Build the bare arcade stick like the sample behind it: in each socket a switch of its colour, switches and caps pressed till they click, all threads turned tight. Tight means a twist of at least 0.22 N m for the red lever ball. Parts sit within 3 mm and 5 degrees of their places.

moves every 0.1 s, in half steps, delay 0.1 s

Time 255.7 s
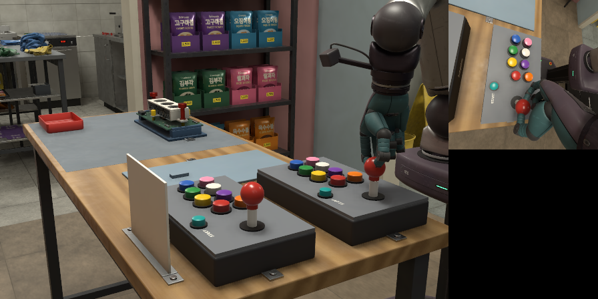C517 R560573448497587450504550587016t517525607i518567608m506545562r490543556l478542551e602495526

R499498504500476500500t500498500i500502500
R499500504500454500500t499495501i500504500
R497500504500418500500t497493500i499509499m500499503r500499502l500499501
R495500503500384500500t497493500m500499506r501497503l500499504e481502521
R493498503498362500500t500498499i499504499r500498506l500499503
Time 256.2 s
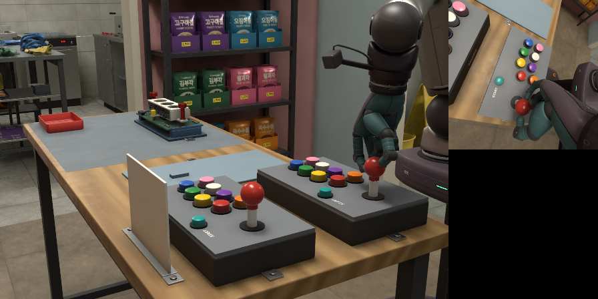C517 R560573448517587453470550581028t515517607i518575608m506544565r490541558l478541553e601495528

R493498503500352500500i499501500m500500506r500499504l501499505
R496498501500348500500m500500506l501499504
R496498499500348500500i499500500r500500502l501499504e461514519
R496498497500348500500r500500502
R497500495500348500500m500500502r500500502
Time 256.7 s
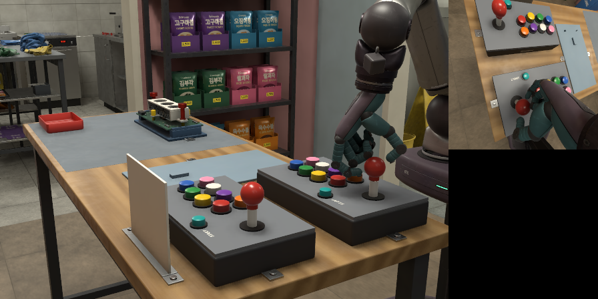C517 R560573449550586493415550513028t516517606i516576607m506544573r490540563l479539559e594497532

R499500496500348500500m500500503r500500502l500500501e450530511
R501500494498348500500r500500502
R503500494498348500500
R505500495498348500500e445540502
R507500495500348500500
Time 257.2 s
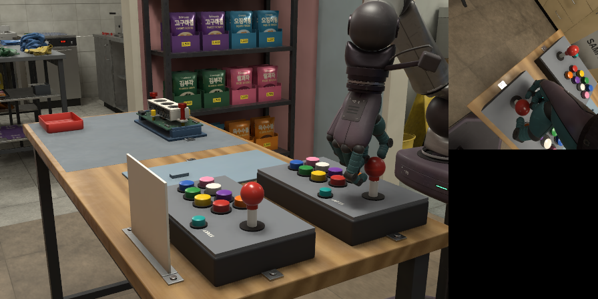C517 R559573450530586540448550431028t516517606i516576607m506544574r490540566l479539560e584503533

R508500497500348500500
R510500497500348500500m499500501e452546493
R512500500500346500500e455546491
R510500501500346500500e457546492
R509500505500348500500m500499501e463542491
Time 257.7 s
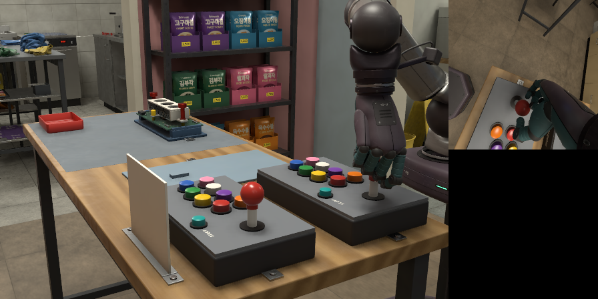C517 R558573449478587545537550422028t516517606i516576607m505544575r490540566l479539560e574512532

R509500507500348500500e469538493
R507500507500348500500e473536494
R507500509500348500500e474534496
R505500511500348500500m501500500e474532500
R503498510500348500500e475530502
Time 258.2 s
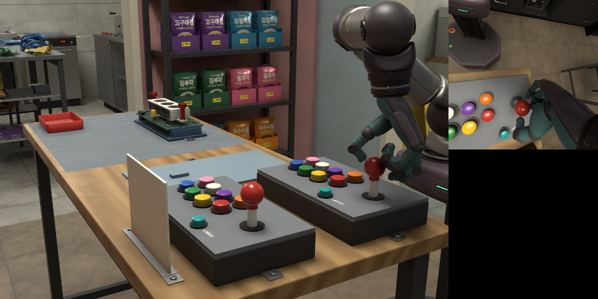C517 R559573448450587502586550496027t516517606i516576607m506543575r490540566l479539560e569519532

R503500510502348500500e477528507
R501500510502348500500e478526509
R499500510502356500500e480526511
R499500508500396500500
R499500504500442500500m500501500
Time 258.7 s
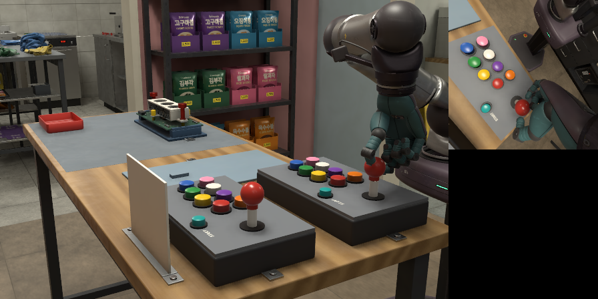C517 R560573447472587459549550571027t516517606i516576607m507543574r490540566l479539560e564524534

hold
hold
hold
hold
R500500502500504500500t501505500i501495500
R500500502500508500500
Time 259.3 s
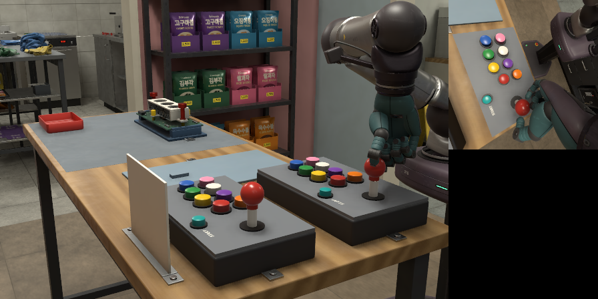C517 R560573447476587456542550576026t516518606i516575607m506544574r490540566l479539560e564525534

R500498502500514500500i501495500
R500498502500520500500t500502500i500495500
R500500500500538500500t499497500i500495500
R502500498498558500500i500495501
R503500496498590500500t500497500i500495500e509488491
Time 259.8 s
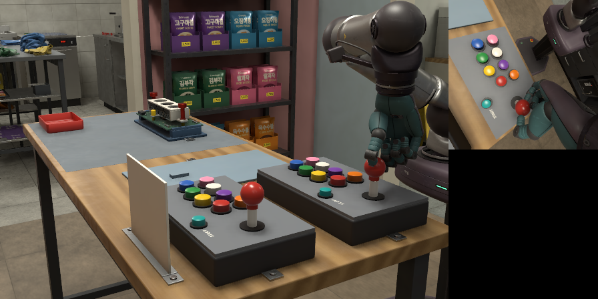C517 R559573448467587462556550566021t516520606i517567608m507544574r490540566l479539560e565523533

R501500496498616500500t501505499i501497499m500499500l500500499
R499500494500636500500t501511498i501493496m500500497r500500497l500500497
R497500493500644500500t501514496i502489494m500500497l501500497e520478489
R497498495500646500500m500500497r500500497
R496498497498646500500t501512497i502487495m500500497r500500497l501501498
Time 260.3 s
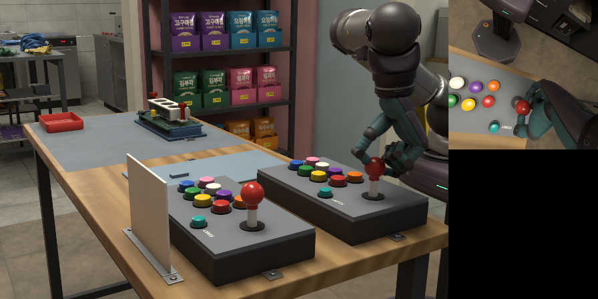C517 R558573448450586503586550496017t516524606i517567607m507544571r490540563l479539557e569519531

R496498497498646500500m500500497l501501498e522472503
R496498499498646500500t501507498i502491496m500500497r500500497l500500498
R496500501498646500500t501506498i502492496m500500497r500501497l500500498
R495500503498646500500t501504498i501493497m500500497l500500498e529466510
R495500503500646502500t501505498i501491496m500500497r500501497l500501498
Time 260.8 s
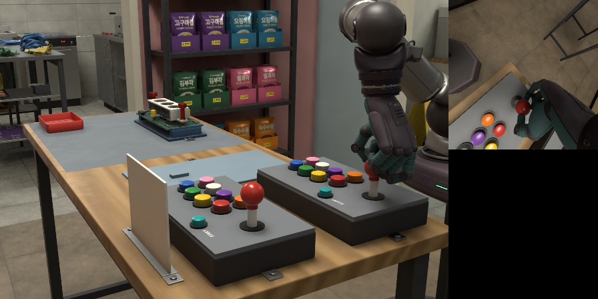C517 R558573449477587544540550424016t516525606i518567608m507545566r490541559l479540553e574512532

R495500505500646500500t501507498i501490496m500500497l500501498
R497500506500646502500t501508497i502488495m500501498r500501498e541458508
R497500508500648502500t501509497i502487495l500501499
R499500508500648502500t501508497i502489495r500502499
R499500508500646502500t501509497i502488495
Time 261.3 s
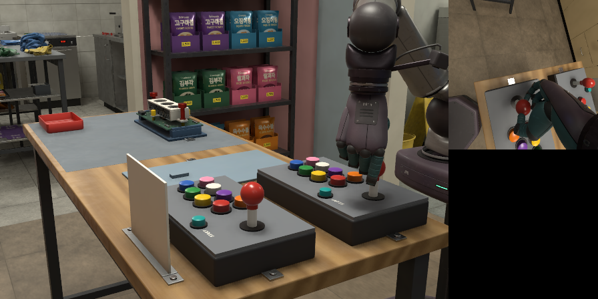C517 R559573450527586543454550427017t517525606i517567608m507545563r490542556l478542551e583504533

R501500508500646500500t501511496i502487494e551466499
R503500508500646500500e547470497
R503500508500646500500t501508497i502489495e546474492
R505498509500646502500t501510497i502487495e544476488
R505498507500646502500t501508497i502489495
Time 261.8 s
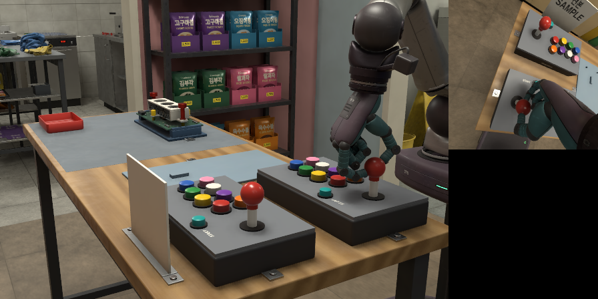C517 R560573449550586498414550502016t517525606i517567608m507545563r490543556l478542551e593497533

R507498507500646500500t501510497i502487495
R507500505500646500500t501506498i502491496m500500499
R507500505500646498500t500503499i501493498
R508500503500648500500i501493497e520498475
R508500501500640500500t500505498i501491496r499500500e514502476
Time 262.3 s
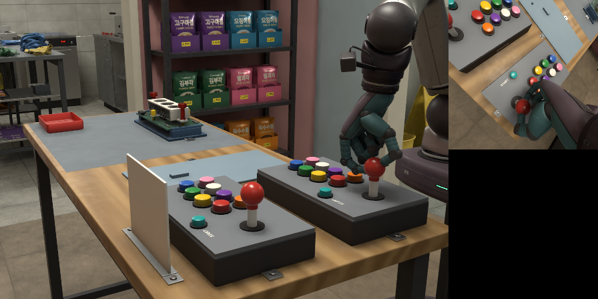C517 R560573448524586456458550576017t517525607i517567608m507545562r490543556l478542551e601495529

R506500501502600500500t500507498i502489496
R504500503500556498500t500508497i502488495
Rt500509497i502487495m500500501
Rt500511496i502486494
Ri502487494
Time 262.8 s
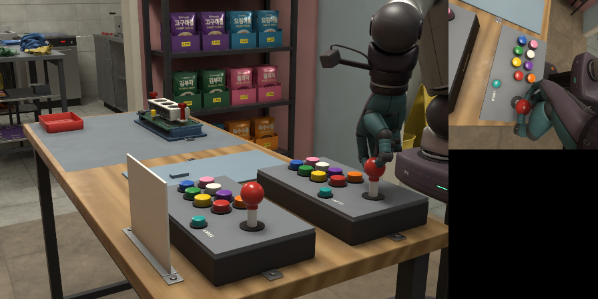C517 R560573448503587450496550586017t517525606i517567608m507545563r490543556l478542551e602495526

hold
R502498502500498500500t500505498i501493497
R502498502500494500500t501500500i500499500
R502500502500482500500t500498500i500502500
R499500504500466500500t499495501i499504500
R497500504500436500500t497492501i499509500m500499503r500499502l500499501
R495498503498400500500t497492500i499508499m500499505r501497503l500500503
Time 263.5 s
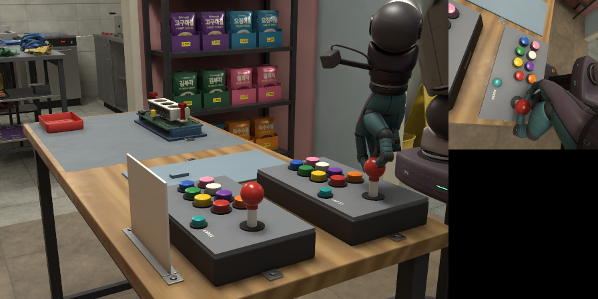C517 R560573448509587451486550586022t517521607i517570608m507545563r490543556l478542551e601495527

R496498501498370500500t500498499i500504499m500500506r500498506l500499503
R494498501500354500500m500500506r500499504l501498506e472506524
R494498501500348502500m500499505r500500503
R494498499500346502500m500499504r500500502l500500503
R496498497500346502500m500500503r500500502l500500502e457518518
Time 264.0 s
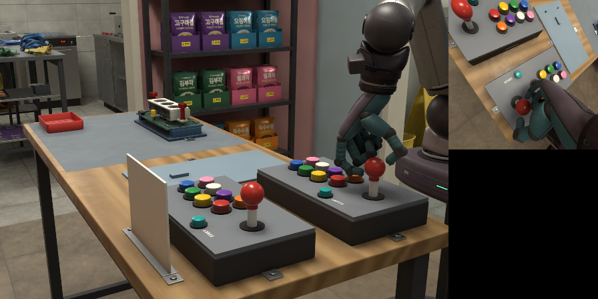C517 R560573449545587477423550539028t516517606i516576607m507544571r490540562l478539558e596496531

R499500496500346500500m499500503r500500502
R499500496500346500500m499500503r500500502
R501500496498346500500m500500504r500500502l501500501
R503500494498346500500e445538506
R505500495500346500500r500500501
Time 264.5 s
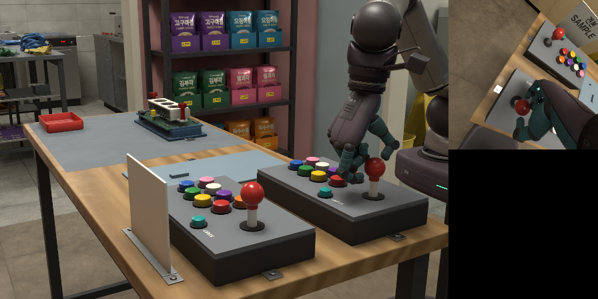C517 R559573450541587529430550449027t516517606i516576607m506543574r490540565l479539560e586502534

R509502495500346500500m500501502
R508500497500346500500e448548495
R510500497500346500500m500501501e451548493
R512500500500346498500e453548489
R512500502500346500500m499500500e459544488
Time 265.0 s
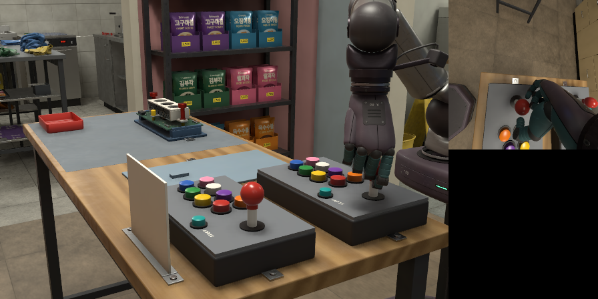C517 R558573449492587549512550414028t516517606i516576607m506544576r490540566l479539560e576511533

R512500504500346500500e465542489
R511500506500346500500m500499499e469540491
R509500507502346500500e471536494
R507500507502372500500
R503500507500418500500
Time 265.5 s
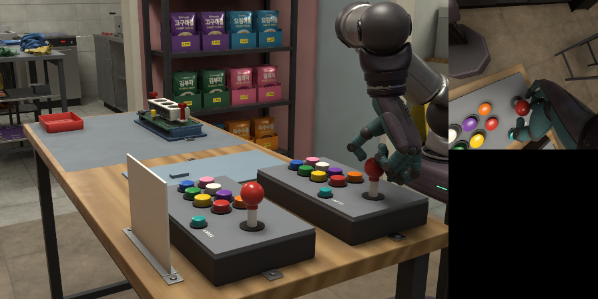C517 R559573448453586516582550471028t516517606i516576607m506543574r490540566l479539560e569518531

hold
hold
hold
hold
R499502504500504500500t501505500i500495500
